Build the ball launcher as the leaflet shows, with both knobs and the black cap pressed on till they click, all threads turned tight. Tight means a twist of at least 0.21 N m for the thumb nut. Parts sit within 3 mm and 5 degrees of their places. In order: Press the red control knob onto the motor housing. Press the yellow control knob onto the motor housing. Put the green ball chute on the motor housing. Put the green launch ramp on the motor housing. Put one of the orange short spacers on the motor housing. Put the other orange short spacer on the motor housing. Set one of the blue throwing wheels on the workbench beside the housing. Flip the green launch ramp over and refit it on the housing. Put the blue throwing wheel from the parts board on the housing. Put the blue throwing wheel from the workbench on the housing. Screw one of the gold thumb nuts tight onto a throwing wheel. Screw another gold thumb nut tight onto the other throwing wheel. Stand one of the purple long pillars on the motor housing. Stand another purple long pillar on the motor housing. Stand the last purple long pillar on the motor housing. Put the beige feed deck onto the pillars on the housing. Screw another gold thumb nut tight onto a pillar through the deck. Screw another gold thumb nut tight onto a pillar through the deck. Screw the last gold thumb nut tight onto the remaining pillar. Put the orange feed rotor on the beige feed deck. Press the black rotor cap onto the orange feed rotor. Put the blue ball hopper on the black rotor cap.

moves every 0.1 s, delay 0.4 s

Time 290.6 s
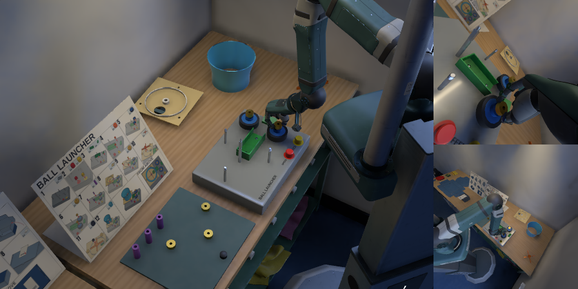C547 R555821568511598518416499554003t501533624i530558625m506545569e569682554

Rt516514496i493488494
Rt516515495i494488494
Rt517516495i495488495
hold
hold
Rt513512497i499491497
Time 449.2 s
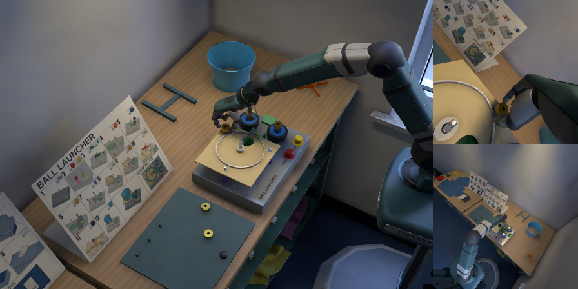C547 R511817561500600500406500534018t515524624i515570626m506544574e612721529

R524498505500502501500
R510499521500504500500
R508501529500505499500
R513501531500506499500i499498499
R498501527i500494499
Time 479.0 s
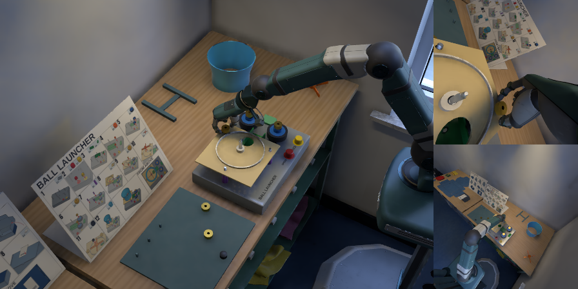C547 R512819562501598521400500505011t500528624i532563625m506544569e612722528

Rt513510498i492488495
Rt514511497
Rt516512496i493488494m500500501
Ri493488494
Rt517514495
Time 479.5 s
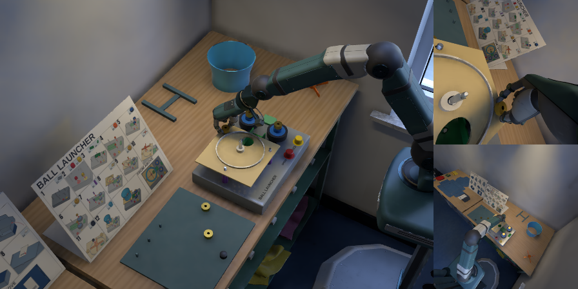C547 R512819562501598521400500505004t502532625i528558625m506544571e612722528

Ri495487495
Rt518516495
Rt514498501i495505501
Rt514495501i496507500
Rt512495501i497508500
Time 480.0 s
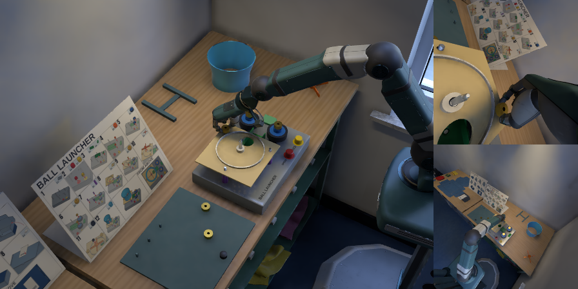C547 R511819561501598521400500505008t503529623i520560625m506544572e612722528

Rt501498500i502504500
Rt490500500i509501500
Rt484505500i515496500
Rt485508500i515493500
Rt493509500i508491500
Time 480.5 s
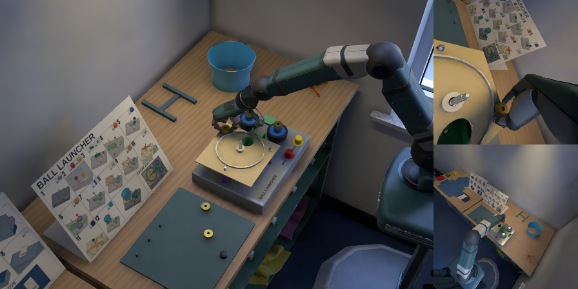C547 R511819561501598521400500505017t516523624i515567625m506544572e612722528

Rt503512499i498488498
Rt511515498i492484495
Rt512515498i491485495
Rt513510499i492488496
Rt513510498i492488495
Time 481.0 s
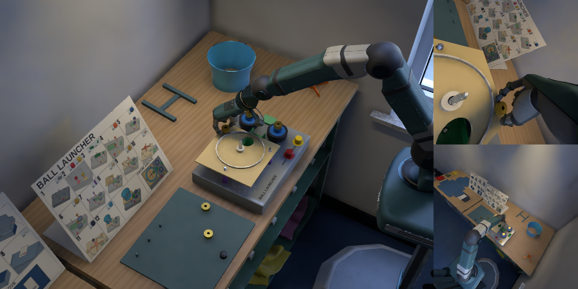C547 R512819562501598521400500505006t499531624i532560625m506544572e612722528

Rt514511497i493488494
Rt515512496i493488494
Rt516513496i493488494
Rt516514496i493488495
Rt517515496
Ri496487495
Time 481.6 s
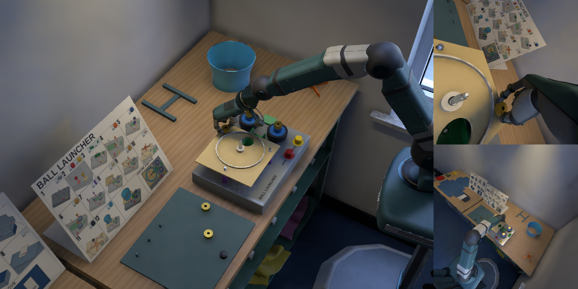C547 R512819561501598521400500505004t502532624i527558625m506544572e612722528

hold
Rt514510498i499492497
Rt514500500i498503500
R502499504t514494501i498509501
hold
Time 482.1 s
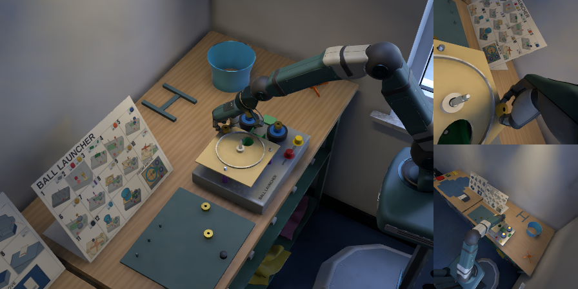C547 R511819561501598521400500505008t503529623i518560625m506544572e612722528

Ri499504500
Rt500499500i500502500
Ri501500500
Rt500501500i499500500
Rt499501500i499501500m500500502
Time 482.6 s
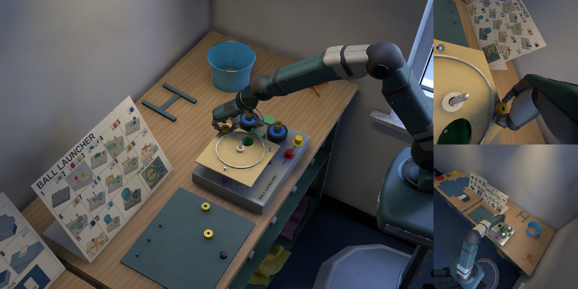C547 R511819561501598521400500505018t516523624i515568626m506544572e612722528

Ri500501500
Rm500500502
R500497498t499497500i500504500
R499492495500499500500
R498488487500498500500
R497489476500496500500
R496491471500495500500
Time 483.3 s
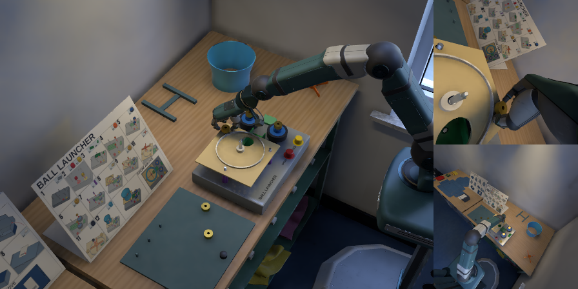C547 R512819562501598521400500505019t516523624i515570626m506544574e612722528

R497493475500495500500
R498495484500497500500
R499497492
hold
hold
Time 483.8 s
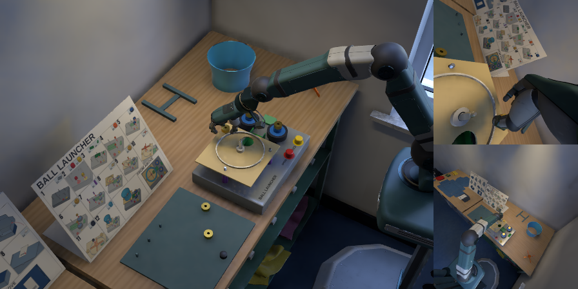C547 R510814552500598521400500499024t515520624i515574626m506544574e614720525

hold
R499492496500499500500t500495500i500505500
R498485491
R497484478499498500500
R496491465497497500500
R493500455496497500500
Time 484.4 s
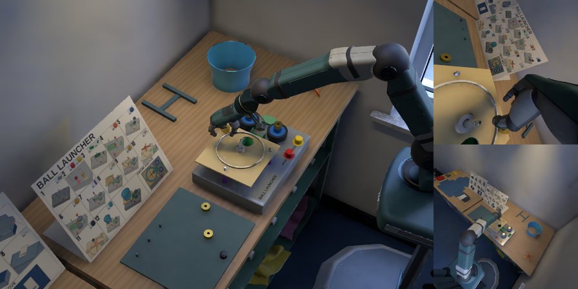C547 R510813549500598521400500498024t515520624i515574626m506544574e614719523

R492507449494498500500
R492513447493499500500
R492516446493499500500
R492519447493499500500
R492520447494499500500
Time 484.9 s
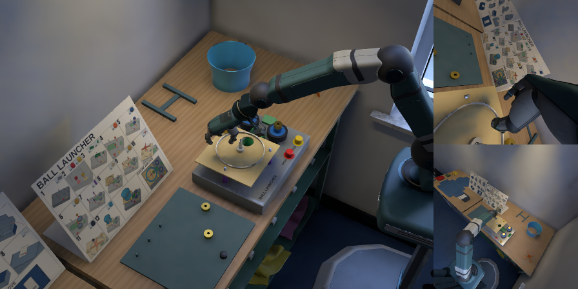C547 R507809534499599517400500493031t515515624i515578626m506544574e616718519

R493522448494499499500
R493523448495498499500
R493524449496497499500
R493525450497495500500
R494525455498495500500
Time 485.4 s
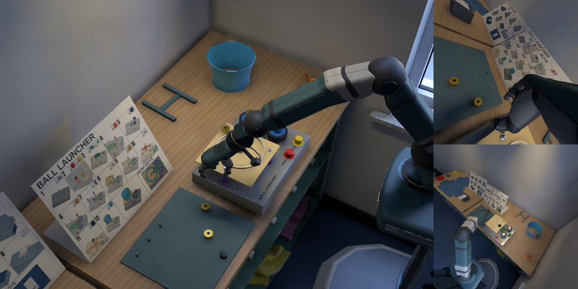C547 R503818507499600506400499491031t515515624i515578626m506544574e610721512

R495523462499495501500
R497520472500496500500
R498517481500497500500
R499513490
R500509496
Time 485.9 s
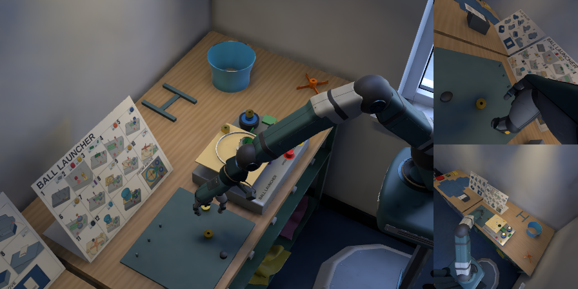C547 R500830483500600500401500485031t515515624i515578626m506544574e601729504

R500504499500500501500
R501502500
R500501500
hold
hold
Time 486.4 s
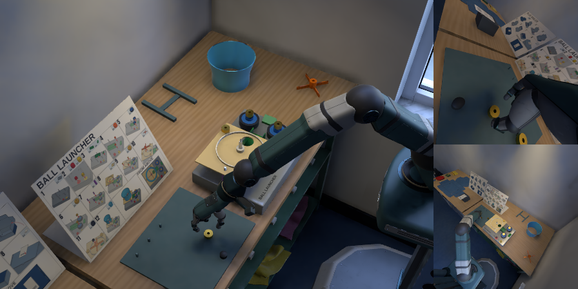C547 R499837477500600500402500481031t515515624i515578626m506544574e597734500

hold
R501506500t500507500i500495500
R501513500
R501516500i500495500
R500514500t500504500i500494500
R500509500500500500500t500504500i500494500
R500506500t500504500i500494500
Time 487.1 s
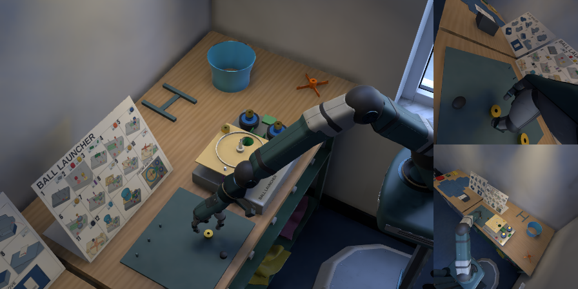C547 R499839477500600500402500481027t515518624i515576626m506544574e597734500

Rt500504500i500494500
Rt500504500i500494500
Rt500504500i500494500
Rt500503499i500496499
Rt500507498i501492497m500500498
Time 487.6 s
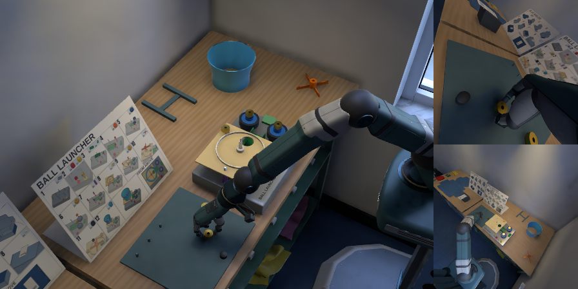C547 R499845477500600500402500481016t515525624i515568626m506544574e594737499

Rt501512497i502488496m500500497
R501494501t501514496i502487496m500500497
R501488503m500500497
R503481510500502500500m500500497
R506476519500503500500m500500497
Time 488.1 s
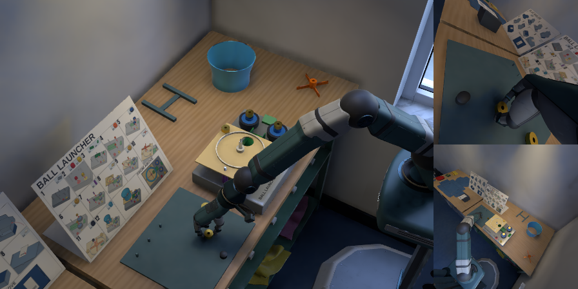C547 R499845477500600500402500481012t515527624i515564625m506544573e594737499

R508469531500505500500i502487496m500500497
R511465539500506500500
R512464544500507499500m500500497
R513466546500508499500
R513468548500508499500m500500497
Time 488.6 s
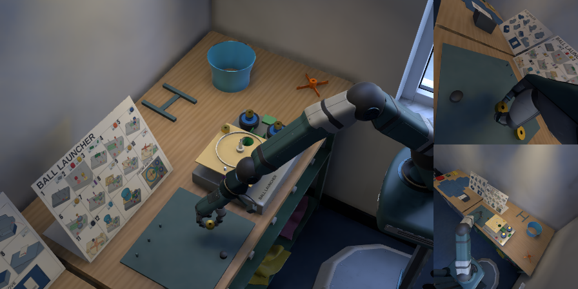C547 R501837482500600500401500484011t516528624i515564625m506544568e598733501

R513469549501508500500
R512474546501508500500
R510480541500507499500
R508490532500506499500
R506498524500504500500
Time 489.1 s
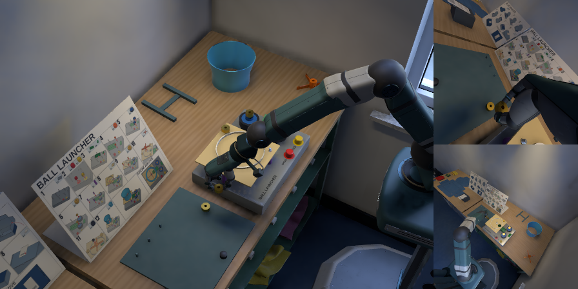C547 R507819504500600500400500497011t516528624i515564625m506544564e610721510

R504505514
R501506506
R500505501500500500500
hold
R500501501
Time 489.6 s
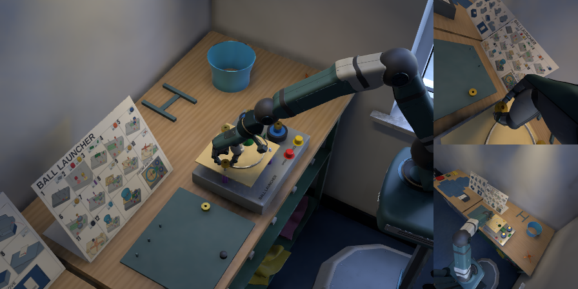C547 R512813520500600500400500508011t516528624i515564625m506544563e617717515

hold
R500500500
hold
hold
hold
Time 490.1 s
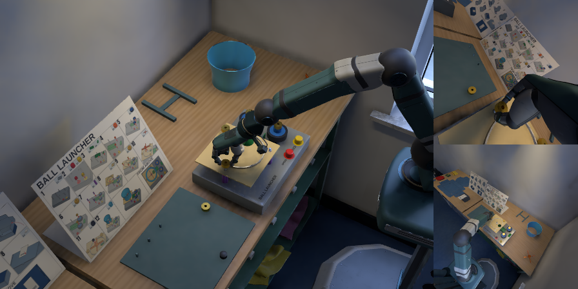C547 R511815521500600501400500508011t516528624i515564625m506544563e616717516

R500501500
R500503501
R500504501
R500505501
R500505500
R500505500
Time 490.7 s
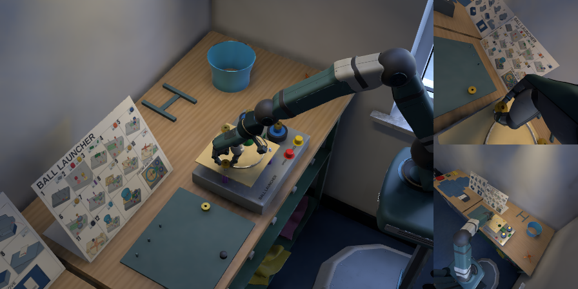C547 R511815521500600500400500508011t516528624i515564625m506544563e616717516

R500503500
R500501500
hold
hold
Rt501507498i501493498m500500501
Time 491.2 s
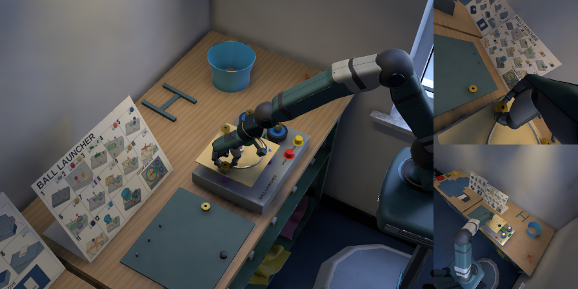C547 R511818521500600501400500508011t516528624i515564625m506544563e615718516

Rt500496500i500504500m500500502
Rt498495500i501505500m500500503
Rt493497500i507503500m500500503
Rt487502500i512498500m500500503
Rt485506500i514494500
Rt490508500i510492500
Rt499510500i502491499m500500501
Rt507513499i495487497m500500501
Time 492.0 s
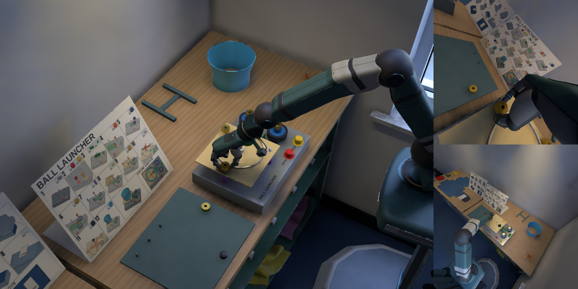C547 R511818521500600501400500508017t513524624i517568625m506544566e615718516

Rt511514498i492486496
Rt512508499i494490497m500500501
hold
hold
Ri495490496m500500501
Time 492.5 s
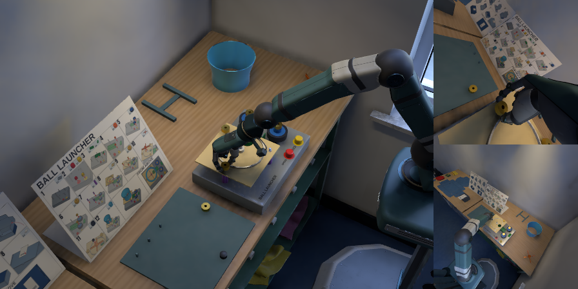C547 R511818521500600501400500508002t501534624i530558625m506544569e615718516

hold
Rt510510498i495490496
Ri495490496
hold
hold
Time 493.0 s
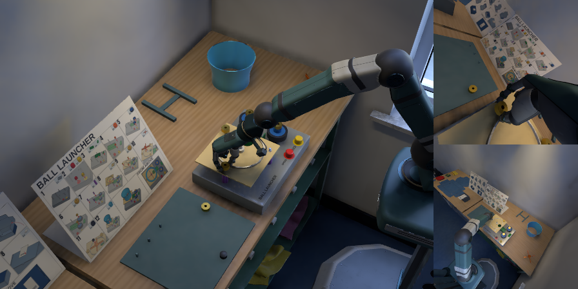C547 R511818521500600501400500508004t504532624i528559626m506544570e615718516

Rt506512497
Rt501505499i500496498
Rt497498499i503503499
Rt497496500i503504500
Rt501495500i498505500
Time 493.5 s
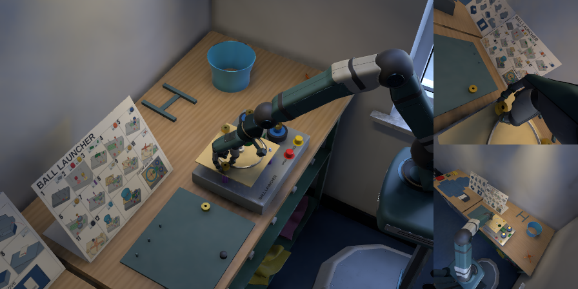C547 R511818521500600501400500508006t505531624i526560626m506544570e615718516

Rt507494500i493506500
Rt512495500i489505500
Rt501500500i499500500
Rt499501500i499500500m500500501
Rt504500500i496501500m500500504
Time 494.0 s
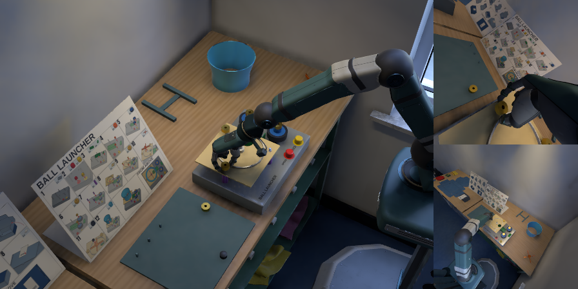C547 R511818521500600501400500508011t503528624i528564625m506544570e615718516

hold
hold
Rt502499500i498501500m500500501
R499500499
R497498497
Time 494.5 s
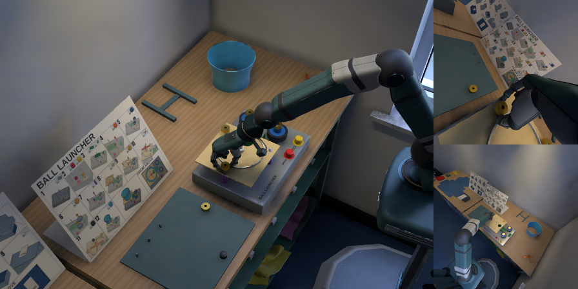C547 R511818521500600501400500508015t510526624i520568625m506544572e615718516

R493497492500499500500
R488498486500497500500
R490499482500497500500
R510499487500498500500
R528498496
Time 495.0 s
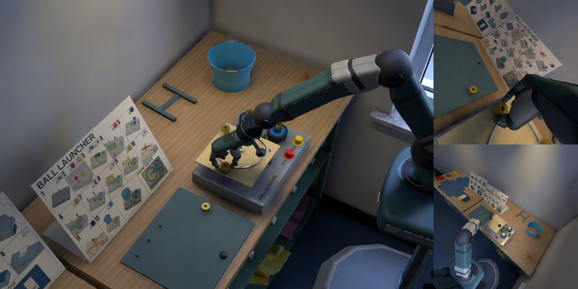C547 R511817520500600500400500508018t515524624i515570625m506544574e614718516

R522498511500502501500
R505500523500505500500
R501502530500506499500
R505502533500506499500
R491501525500504500500i499494499
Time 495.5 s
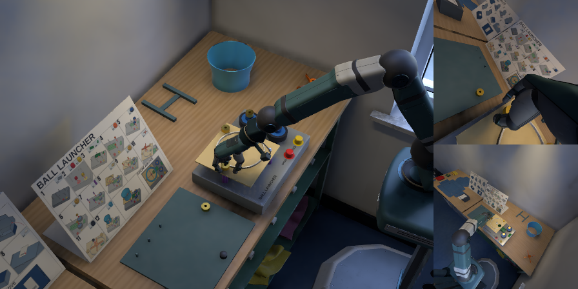C547 R515817515500600500400500504018t515524624i515570625m506544574e617717514

R473501511
R478502492500498500500i500499500
R495500478500496500500
R499498469500494501500
R496499467500494500500
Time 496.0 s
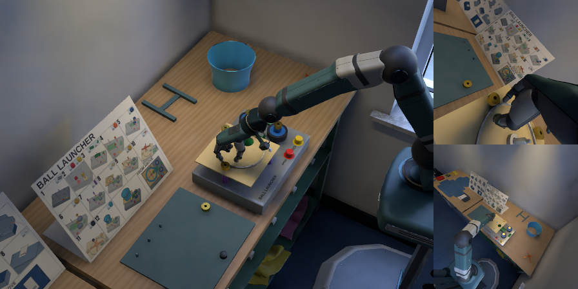C547 R512817527499600500401499512018t515524624i515570625m506544574e617717517

R510499477500496500500t507506500
R527499493t505507500
R522498510500502501500t501502500
R505499522500505500500t499500500
R500501529500506499500
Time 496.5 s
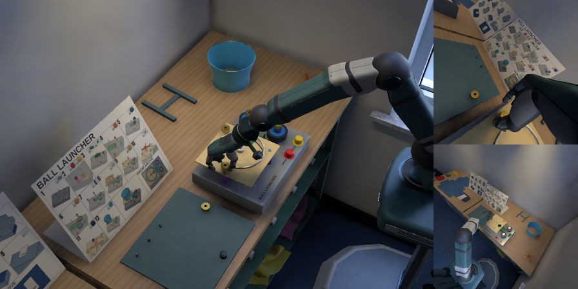C547 R508817515500600500400500504021t514521625i515570625m506544574e612719515

R505501533500507499500
R491501527i499495499
R473501512i500496500
R478503492500498500500i500499500
R495501477500495500500
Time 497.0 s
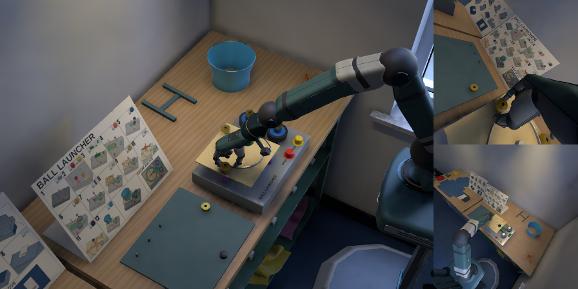C547 R514817523500600500400500510020t515524624i515575626m506544574e618716516

R500498468500494501500
R496498467500494500500
R510499476500496500500t508505500
R527499492500499500500t505507499
R522498510500502501500t501502500
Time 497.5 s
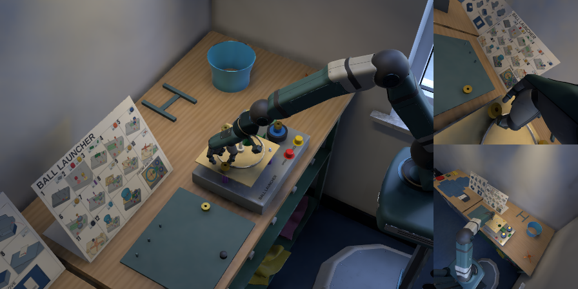C547 R509818522500600500400500508020t510522624i515570625m506544574e613719517

R505499523500505500500
R500502530500506499500
R505502533500507499500t499500500
R491500526
R473500512i499496500
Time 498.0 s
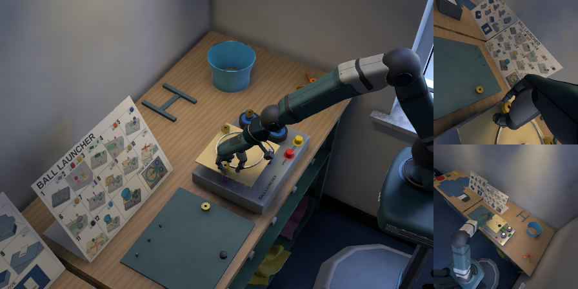C547 R515817517499600500400499506018t516524624i516570625m506544574e618716514

R478503492500498500500i500499500
R495501477500495500500
R500498468500494501500
R496498467500494501500
R510499476t508505500
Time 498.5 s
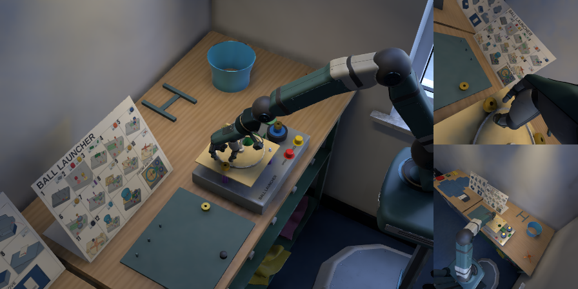C547 R508818527500600500401500512018t515524625i515570626m506544574e614719518

R527499492t505507499
R522498510500502500500t501502500
R505499523500505499500
R500501530500506499500t499500500
R504501533500506499500t499500500
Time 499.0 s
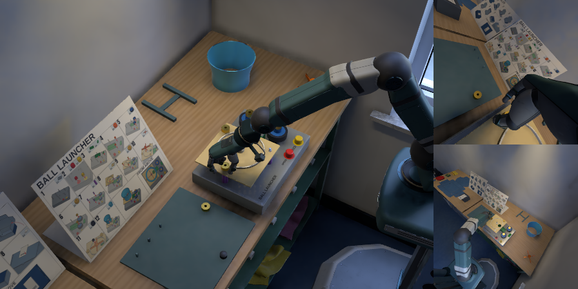C547 R511818515500600500400500504019t516523625i515569625m506544574e614719514

R491500526500504500500
R474501512i499496499
R478503492500498500500i500499500
R495501477500496500500
R500498468500494501500
